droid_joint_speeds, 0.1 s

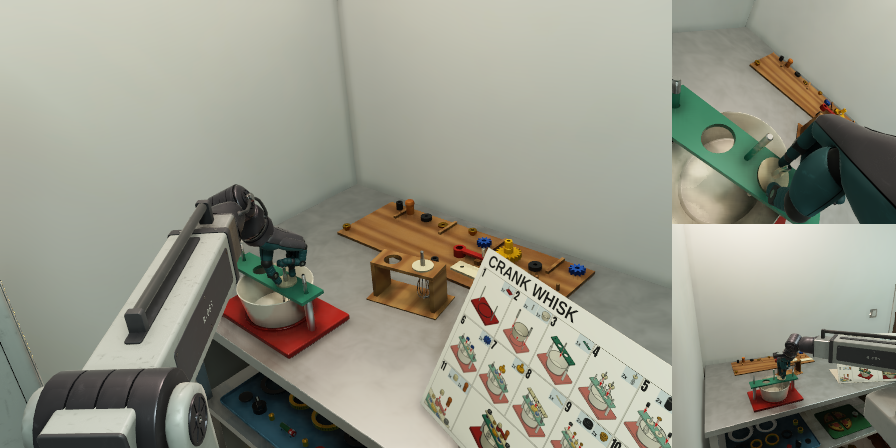R joints -53 89 47 -24 -63 48, 466 460 983, -5 2 -100, 98 19 -4, 5, tips 15 30 122, 15 67 123, 7 34 78, -8 29 72, -18 30 63. Torso joints 696. Base. Camera 12 -619 1701, 42 78 -47, 84 -53 -11

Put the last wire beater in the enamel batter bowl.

[0.00, 0.03, -0.003, 0.00, -0.02, -0.01, 0.93, 0.000, 0.000, 0.000, 0.000, 0.000, 0.000, 0.000, 0.000, 0.000, 0.000, 0.000, 0.000, 0.000, 0.000, 0.000, 0.001, 0.000, 0.000, 0.00]
